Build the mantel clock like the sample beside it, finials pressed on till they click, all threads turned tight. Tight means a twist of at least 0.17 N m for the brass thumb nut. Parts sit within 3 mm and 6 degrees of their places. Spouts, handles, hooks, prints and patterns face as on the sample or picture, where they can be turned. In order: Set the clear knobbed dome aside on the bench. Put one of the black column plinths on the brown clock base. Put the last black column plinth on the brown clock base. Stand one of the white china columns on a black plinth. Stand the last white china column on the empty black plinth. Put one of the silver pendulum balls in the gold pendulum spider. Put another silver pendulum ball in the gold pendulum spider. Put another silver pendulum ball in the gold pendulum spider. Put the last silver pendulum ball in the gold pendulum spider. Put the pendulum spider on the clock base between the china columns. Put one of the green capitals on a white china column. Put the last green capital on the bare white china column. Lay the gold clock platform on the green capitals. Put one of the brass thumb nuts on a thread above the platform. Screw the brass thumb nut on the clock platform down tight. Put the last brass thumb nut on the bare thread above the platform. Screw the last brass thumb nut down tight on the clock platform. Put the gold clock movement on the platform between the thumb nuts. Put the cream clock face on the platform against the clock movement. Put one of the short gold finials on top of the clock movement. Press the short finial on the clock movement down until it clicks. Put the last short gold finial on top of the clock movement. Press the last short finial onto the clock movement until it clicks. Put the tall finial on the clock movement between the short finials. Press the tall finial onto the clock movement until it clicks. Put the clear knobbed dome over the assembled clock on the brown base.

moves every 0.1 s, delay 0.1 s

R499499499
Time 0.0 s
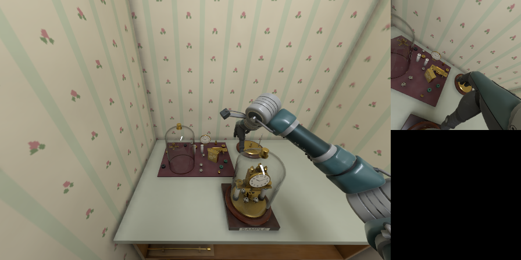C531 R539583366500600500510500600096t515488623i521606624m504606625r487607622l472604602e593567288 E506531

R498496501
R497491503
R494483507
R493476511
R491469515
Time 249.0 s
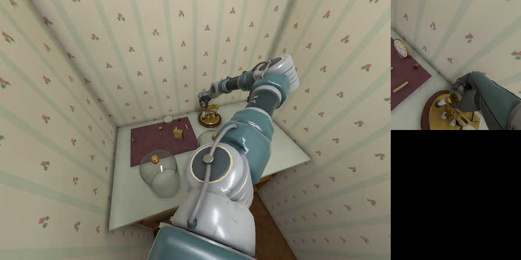C549 R506639427499600502452497587003t506534626i527558625m507545569r490542561l479540556e551546342 E427549

Rt512516495i495486494
Rt512518493i495485493
Ri496485493
Rt510520492i497484493
hold
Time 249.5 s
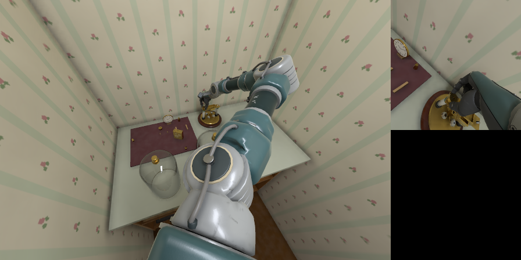C549 R506639427499600502452497587008t513530625i520562625m507545569r490542561l479540556e551546341 E427549

Rt501501499i497501500
Rt500498499i498503500
Rt499496500i498505500
Rt498497500i501503500
Rt492499500i507501500
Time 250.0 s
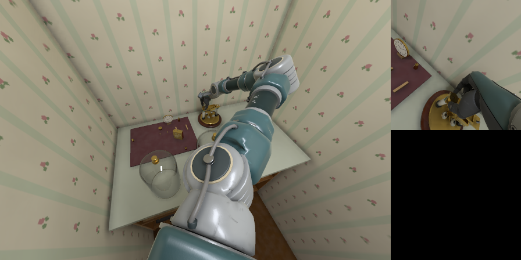C549 R506639426499600502452497587012t516528624i515566625m507545569r490542561l479540556e551546341 E427549

Rt486504500i512497500
Rt485507500i513493500
Rt491509500i508492500
Rt502512499i500489498
Rt510516497i494485495
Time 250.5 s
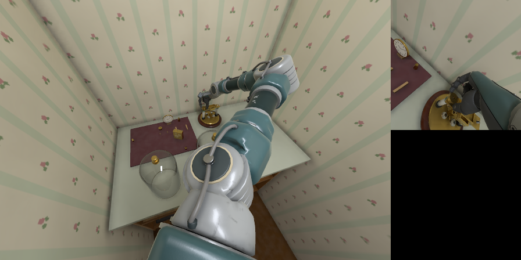C549 R506639426499600502452497587007t501531625i529561625m507545569r490542561l479540556e551546341 E427549

Rt513518497i492484494
Rt515513498i493487495
hold
Rt514513496i494488494
Rt514515495i494487494
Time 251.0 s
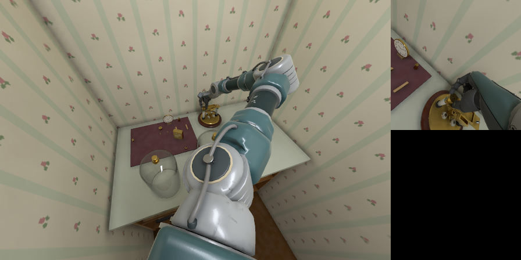C549 R506639427499600502452497587003t505534626i526558625m507545569r490542561l479540556e551546342 E427549

Rt513516494i494486493
Rt512518493i495485493
Rt511519493
Rt510520493i498483494
hold
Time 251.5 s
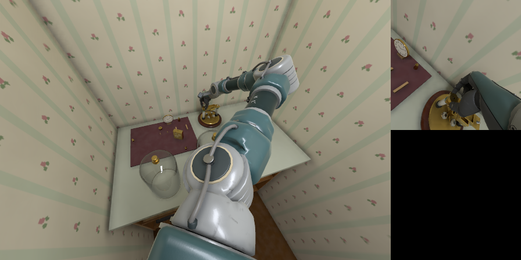C549 R506639426499600502452497587009t512530625i518562625m507545569r490542561l479540556e551546341 E427549

Rt501499499i498502500
Rt500496499i500505500
Rt498496500
Rt494498500i505502500
Rt488502500i510498500
